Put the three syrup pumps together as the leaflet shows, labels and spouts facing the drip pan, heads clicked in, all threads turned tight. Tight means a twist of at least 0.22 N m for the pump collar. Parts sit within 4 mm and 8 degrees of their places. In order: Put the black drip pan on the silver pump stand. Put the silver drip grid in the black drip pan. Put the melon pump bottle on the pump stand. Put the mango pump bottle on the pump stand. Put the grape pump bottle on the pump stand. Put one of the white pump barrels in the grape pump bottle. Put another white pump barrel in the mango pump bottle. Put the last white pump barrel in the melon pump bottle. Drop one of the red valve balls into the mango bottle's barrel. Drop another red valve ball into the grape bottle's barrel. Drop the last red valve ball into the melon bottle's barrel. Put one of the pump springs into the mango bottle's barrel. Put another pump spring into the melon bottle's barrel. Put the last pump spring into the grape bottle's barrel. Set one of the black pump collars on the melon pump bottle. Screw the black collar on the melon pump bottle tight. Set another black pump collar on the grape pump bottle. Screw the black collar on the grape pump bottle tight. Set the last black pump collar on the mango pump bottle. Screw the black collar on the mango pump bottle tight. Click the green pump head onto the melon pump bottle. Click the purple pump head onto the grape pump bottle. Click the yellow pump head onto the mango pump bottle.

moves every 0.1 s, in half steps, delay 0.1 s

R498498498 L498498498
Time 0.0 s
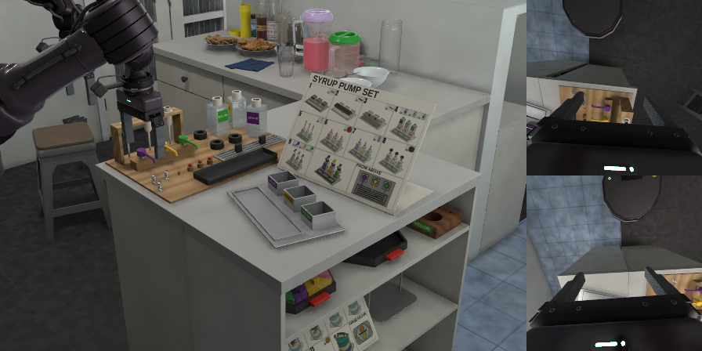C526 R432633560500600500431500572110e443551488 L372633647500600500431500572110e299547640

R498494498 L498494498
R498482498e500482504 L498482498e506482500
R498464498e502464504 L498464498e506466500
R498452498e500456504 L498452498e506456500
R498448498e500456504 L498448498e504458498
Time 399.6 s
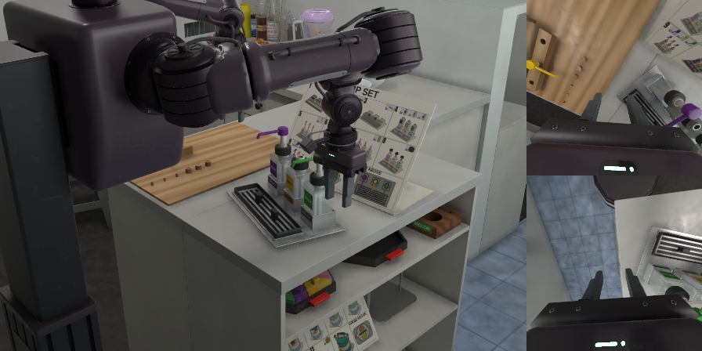C526 R537659548500600500434500576040e545557482 L468651654501600502597500474046e404558620

L399530548502438500500
L399530550502438500500
L399530550502440500500
L399528548502440500500
L399528548502438500500
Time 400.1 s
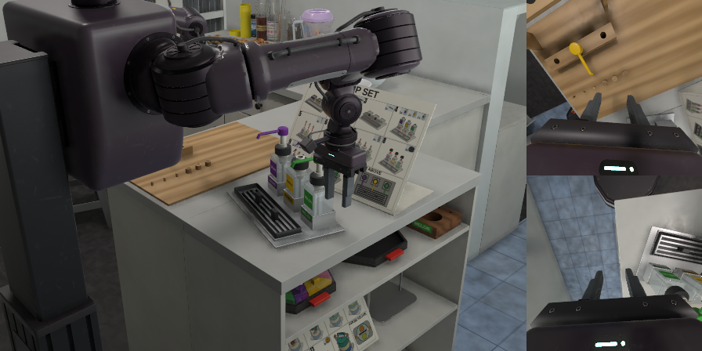C526 R537659549500600500434500576040e545557482 L440660668499600503595500532046e388565620

L403528546500440500500e482516498
L413526540500446502500
L425522534502454502500
L448514523502468500500
L468506513502482500500
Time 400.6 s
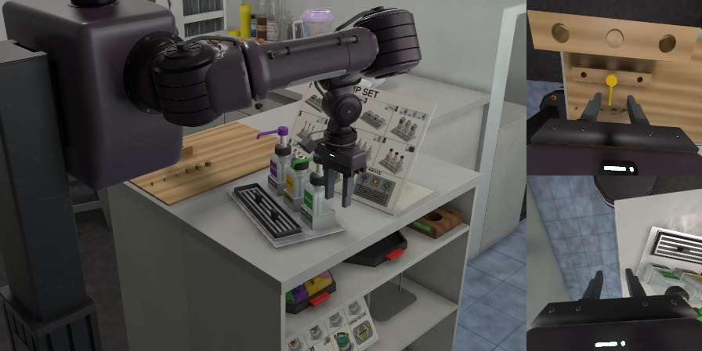C526 R537659549500600500434500575040e545557482 L418667680497600502570500571046e383569620

L486500504502492500500
L494500498500496502500
hold
L500498496500500500500
hold
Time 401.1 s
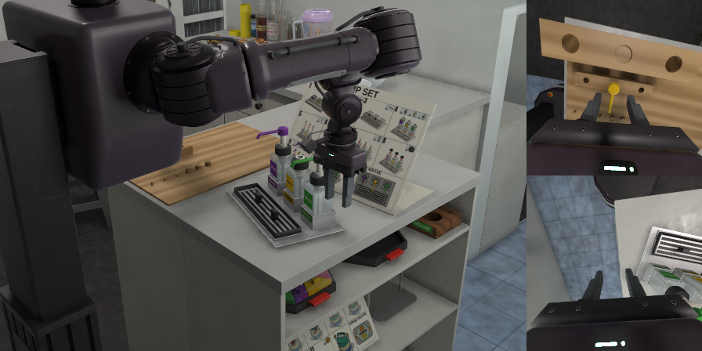C526 R537659549500600500434500576040e545557482 L416668681497600502567500574046e383569620

hold
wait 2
L502496496
L504494496
hold
hold
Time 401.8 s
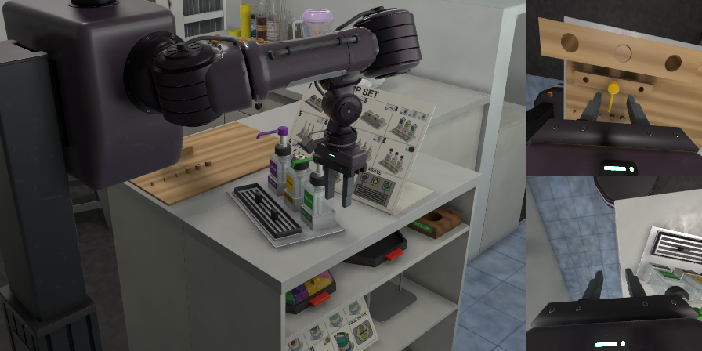C526 R537659549500600500434500575040e545557482 L417668681497600502567500574046e383569620

hold
L498508496500506500500
L498522496500510500500
L498540496500512500500
L498554496502510500500
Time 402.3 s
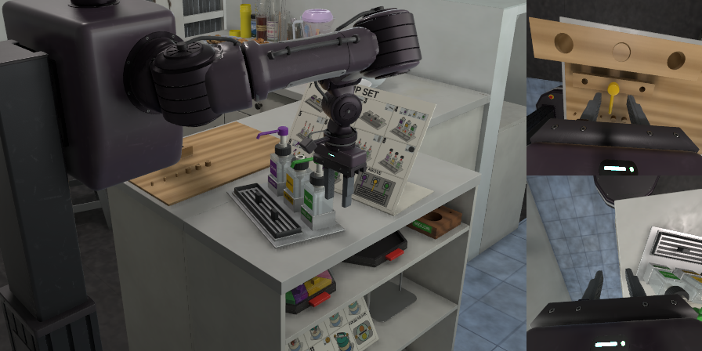C526 R537659549500600500434500575040e545557482 L417673681497600502571500570046e385571620

L498554496502506500500
L498544496
L498526496
L500512496
hold
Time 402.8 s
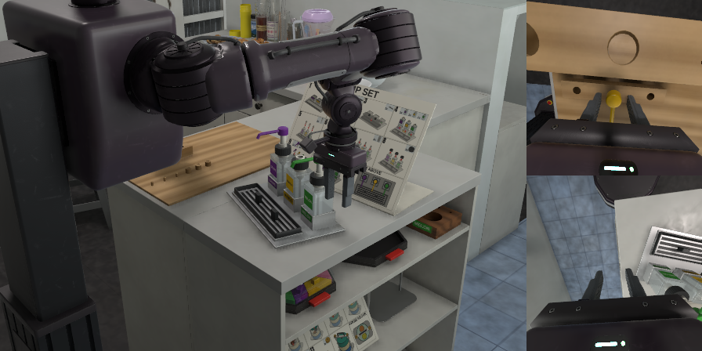C526 R537659549500600500434500575040e545557482 L417684680497600503573500568046e388577620

L500500496
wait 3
L498496496500500500460
L498496496500500500460
L498496496500500500460
hold
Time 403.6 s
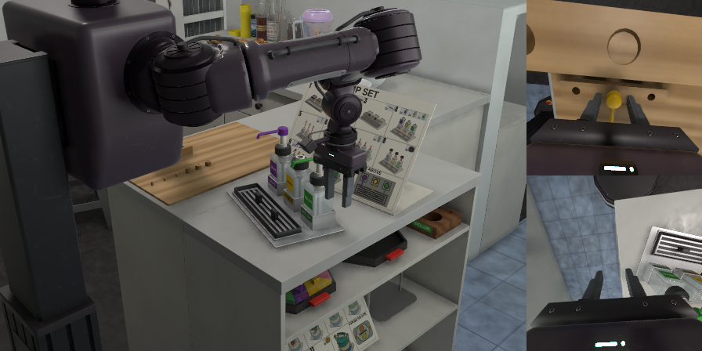C526 R537659549500600500434500576040e545557482 L416684680497600503573500568046e388577620

L500498498
L500498498500500500468
hold
hold
L500494496
L500484496
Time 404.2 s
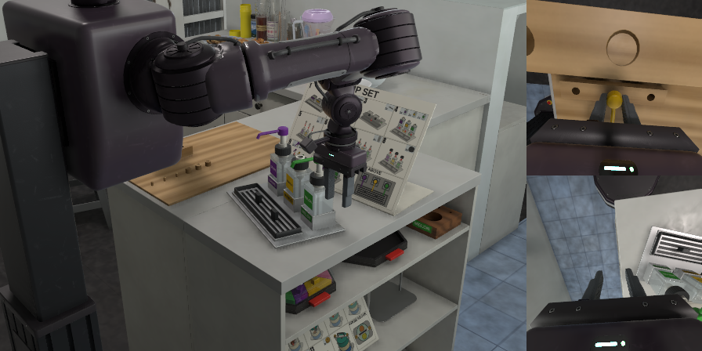C526 R537659549500600500434500576040e545557482 L416684681497600503573500568026e389577620

L500468496
L500452496
L506440490500504500500
L516434482500510500500
L533436471500518500500e492462502
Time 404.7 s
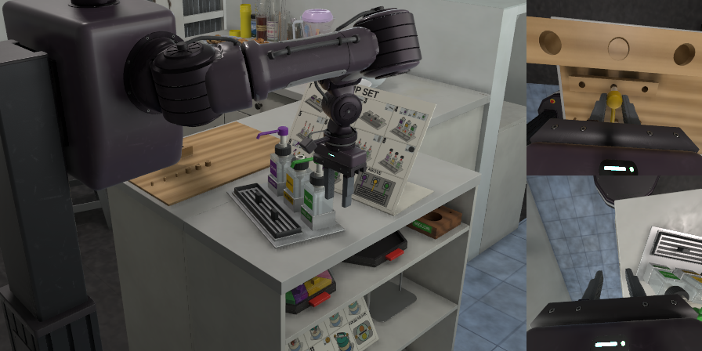C526 R537659549500600500434500575040e545557482 L418671679498600503576500565026e383570620

L553442459500528500500e500468500
L573450447500538500500e508478502
L583456438498544500500e524482502
L589456436498546500500e530480505
L591456434498548500500e540480505
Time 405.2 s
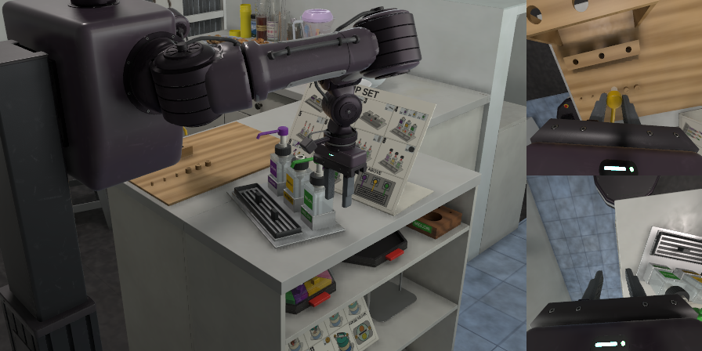C526 R537659549500600500434500576040e545557482 L438658666499600503594500535026e384563620

L589460434498548500500e548480505
L589458434498548500500e552480503
L591458434498548500500e558480501
L589458434498548500500e566464495
L589458434500548500500e572460491
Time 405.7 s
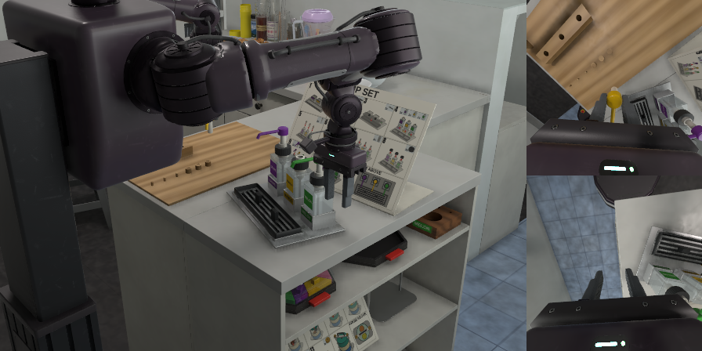C526 R537659549500600500434500575040e545557482 L463647648500600502599500489026e397556620

L589456434500548500500e574472490
L589458432498548500500e578476486
L589464434498548500500e584472478
L591472434498548500500e591466468
L591480434500548500500e593474462
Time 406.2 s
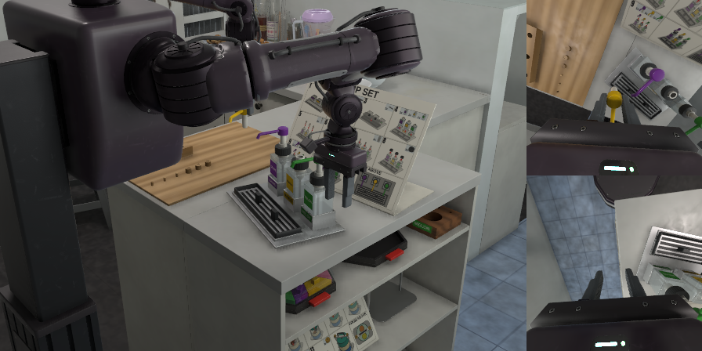C526 R537659548500600500434500575040e545557482 L488637630500600501584500446026e417547615

L593490432500550500500
L591504432498550500500
L587514436498546500500
L575518444500542498500
L557516455500532498500
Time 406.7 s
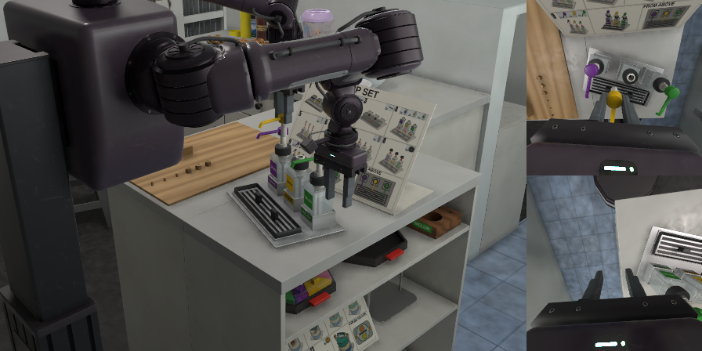C526 R538660548500600500434500575040e545557482 L512639613500600500552500415026e440547602

L537510471500522500500
L516504484500512500500
hold
L496500500
hold
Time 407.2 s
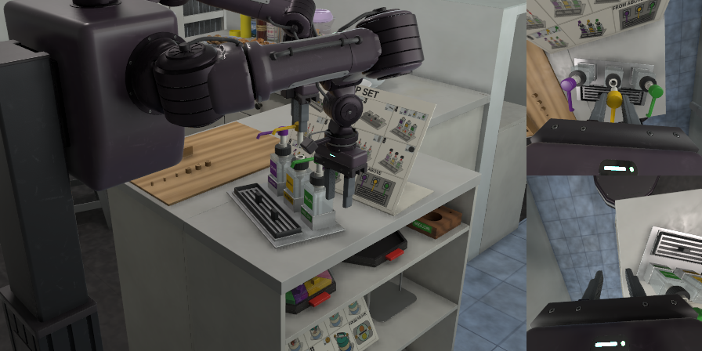C526 R537659548500600500434500575040e545557482 L518640609500600500542500409026e446549598

hold
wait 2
L494498500
L492500502
hold
hold
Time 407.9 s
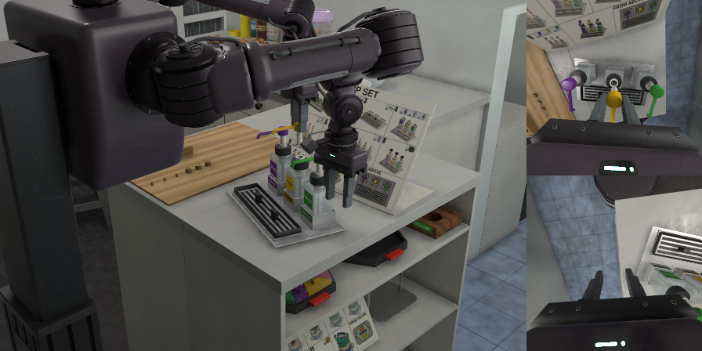C526 R537659548500600500434500576040e545557482 L518641609500600500543500409026e446549598

hold
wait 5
L498504498
L498510500
L500518500500502500500
L502522500
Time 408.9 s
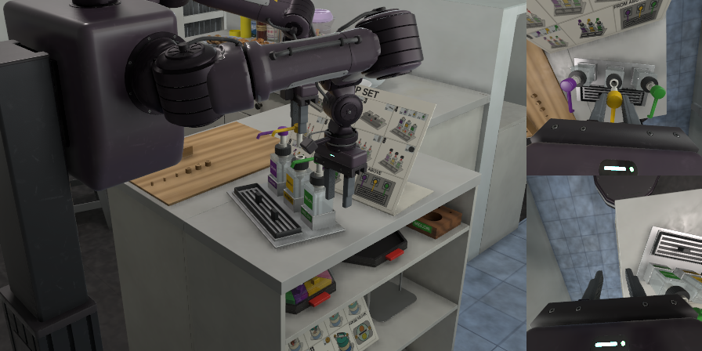C526 R537659548500600500434500575040e545557482 L518642609500600500542500409026e446550598

L500524500
L496520500
L496518500
L496516500
L496516500
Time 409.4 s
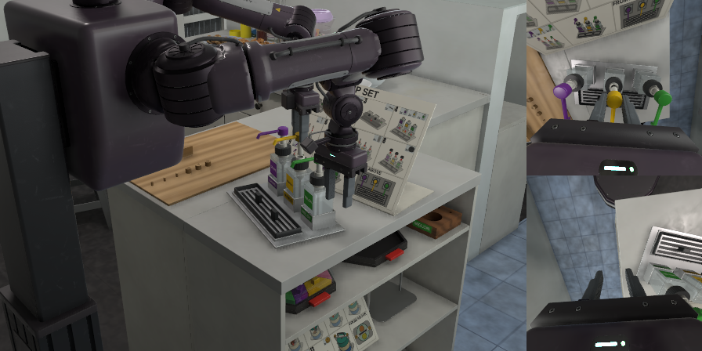C526 R537659548500600500434500575040e545557482 L518649609500600500542500409026e448554598

L496514500
L496510498
L496506498
hold
hold
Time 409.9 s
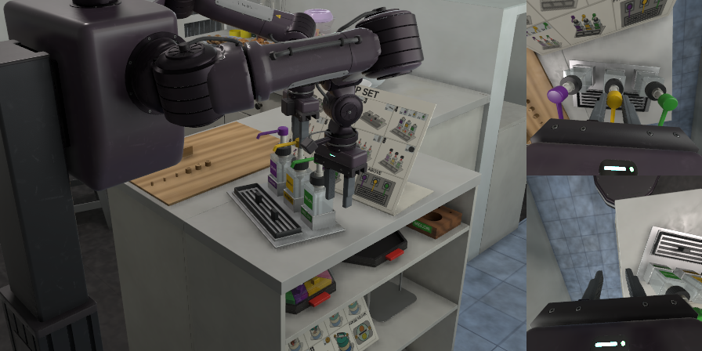C526 R537660548500600500434500576040e545557482 L518652610500600500542500409026e448555598

hold
hold
L496504498
L496508498
L496514500
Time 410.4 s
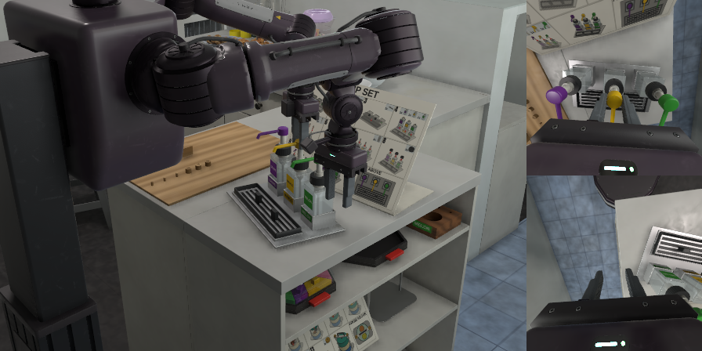C526 R537659548500600500434500576040e545557482 L518652609500600500542500409026e448556598

L496520500
L496522498
L498522498500502500500
L496518498
L496514498
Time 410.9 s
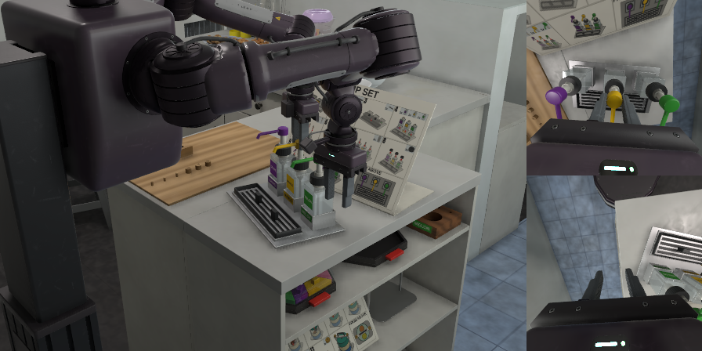C526 R537659548500600500434500576040e545557482 L518653610501600500542500409026e448556598

L496502498
L496492498
L496484498
L496480498
L494484496
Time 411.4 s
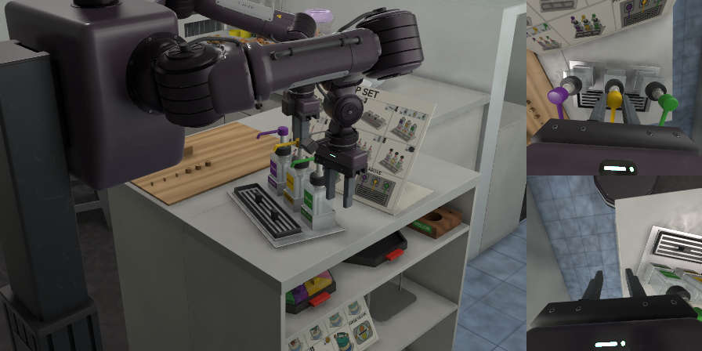C526 R538660548500600500434500575040e545557482 L519651610500600500541500409026e448555598

hold
hold
hold
hold
hold
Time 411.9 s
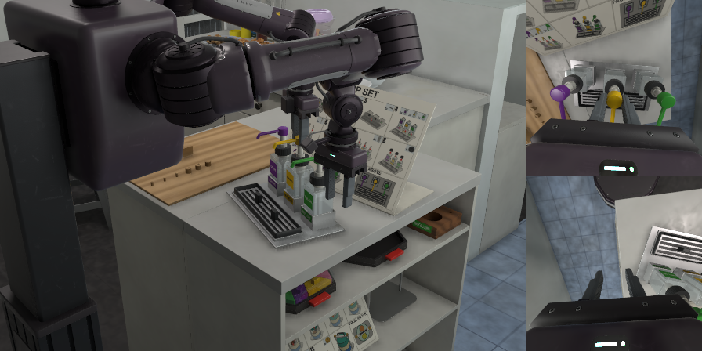C526 R537660548500600500434500575040e545557482 L518650610500600500541500409026e448554598

hold
L496502498
L498508498
L498510498
L496508498
L496504498
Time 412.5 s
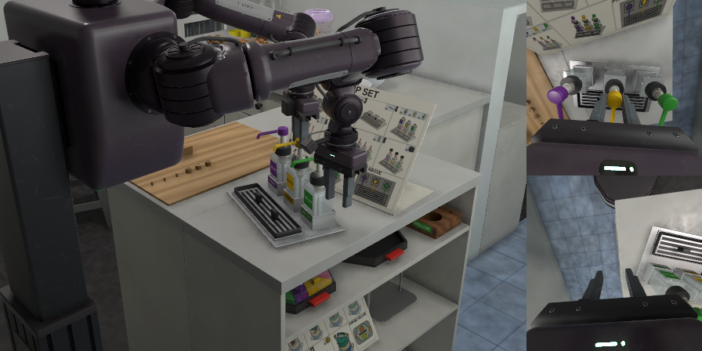C526 R537659548500600500434500576040e545557482 L519652610500600500541500409026e448556598

hold
hold
L496498498500500500520
hold
hold
hold
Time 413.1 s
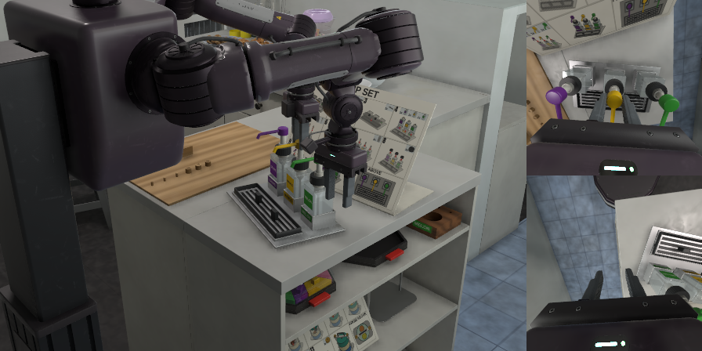C526 R537659548500600500434500575040e545557482 L519652609500600500541500409042e448556598

hold
hold
L496498500
L496490500
L496480498
L494464498
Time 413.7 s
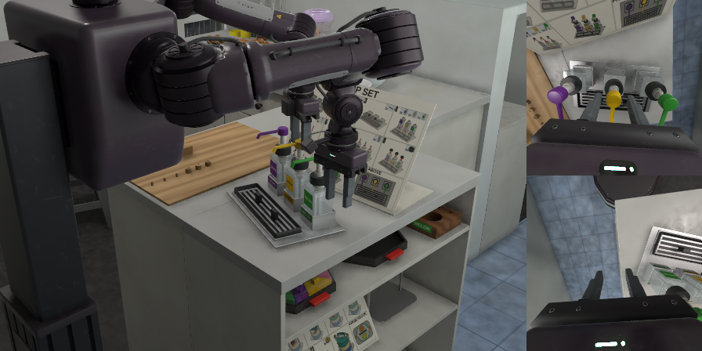C526 R537660548500600500434500576040e545557482 L519650609500600500541500409046e448555598

L490454500
L474452501
L454460501
L428478505
L408496506
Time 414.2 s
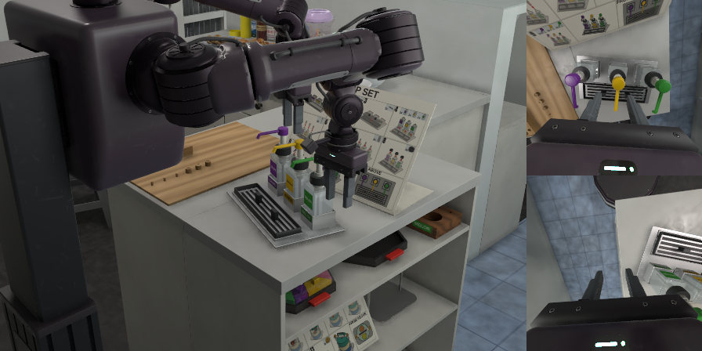C526 R538660548500600500434500575040e545557482 L510640610500600501541500409046e438547604

L406506508
L414508506
L438506503
L462504501
L482502500
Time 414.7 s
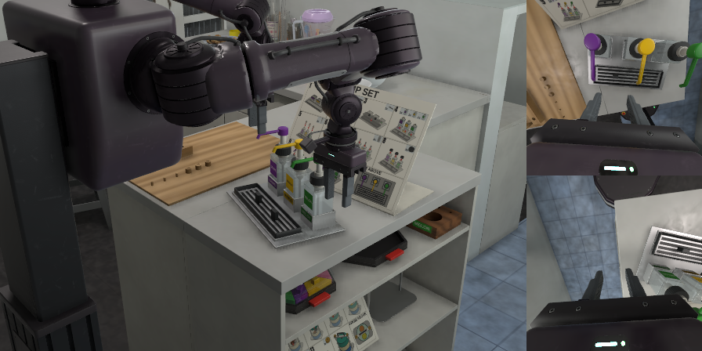C526 R537659548500600500434500576040e545557482 L490642612501600500541500409046e420546613

hold
hold
hold
hold
hold
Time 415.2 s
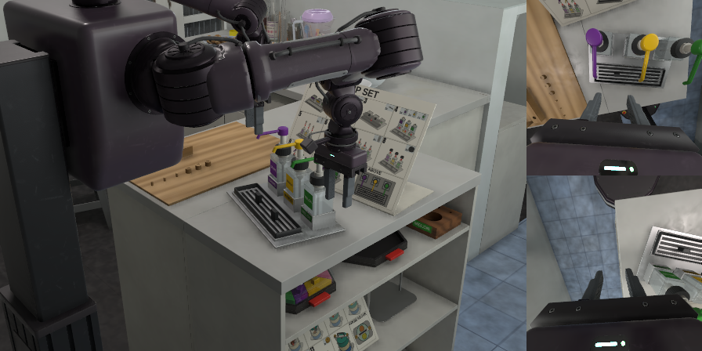C526 R537660548500600500434500575040e545557482 L490642612500600500541500409046e420546613

hold
hold
hold
hold
hold
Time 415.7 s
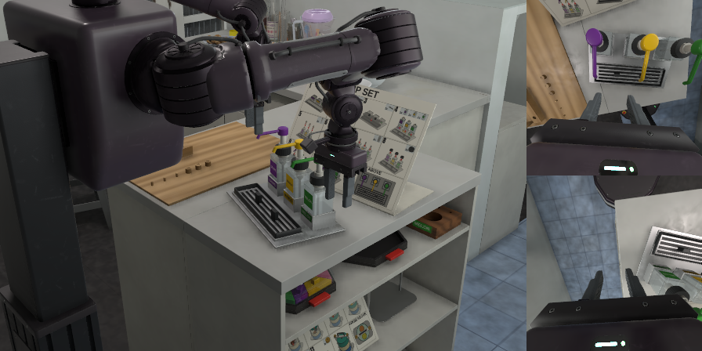C526 R537659548500600500434500575040e545557482 L490642612500600500541500409046e420546613

done
